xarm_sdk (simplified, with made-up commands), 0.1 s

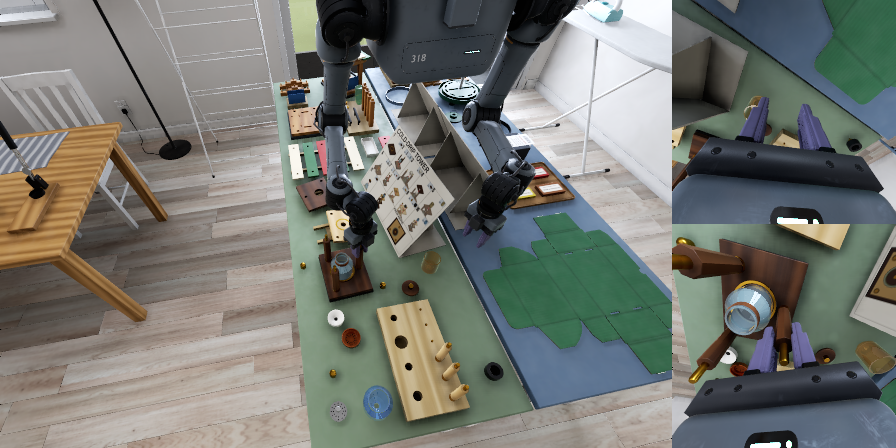R 269 -242 136, 0 0 -100, -46 89 0, 24. L 326 104 191, 0 0 -100, 92 40 0, 42. Base. Camera 812 -385 974, -62 8 -78, 17 98 -3
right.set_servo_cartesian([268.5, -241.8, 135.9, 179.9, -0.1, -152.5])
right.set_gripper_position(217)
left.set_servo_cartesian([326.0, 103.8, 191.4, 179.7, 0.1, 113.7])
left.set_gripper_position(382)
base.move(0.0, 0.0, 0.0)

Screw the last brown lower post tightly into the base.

right.set_servo_cartesian([268.4, -242.2, 132.7, 179.9, 0.0, -152.4])
right.set_gripper_position(0)
left.set_servo_cartesian([325.9, 103.7, 191.4, 179.7, 0.1, 113.7])
base.move(0.0, -0.1, 0.0)
